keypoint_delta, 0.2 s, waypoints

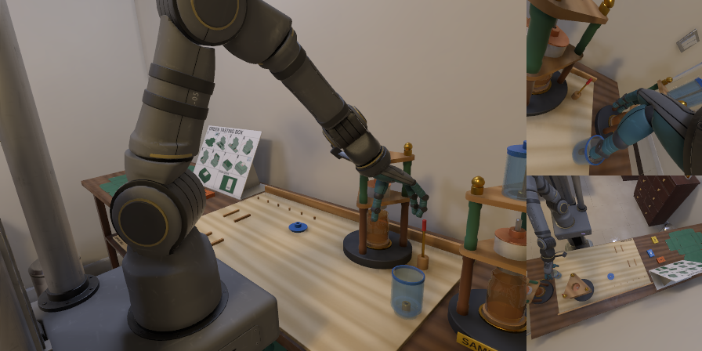R 244 286 598, 2 100 -1, 99 -2 11, 75, tips 12 -5 105, 18 83 106, 3 83 105. Base. Camera 492, -2 30 95, 100 8 0

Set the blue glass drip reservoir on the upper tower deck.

R505548453503500506494501497t500501500i500500500m500500500 B500500500
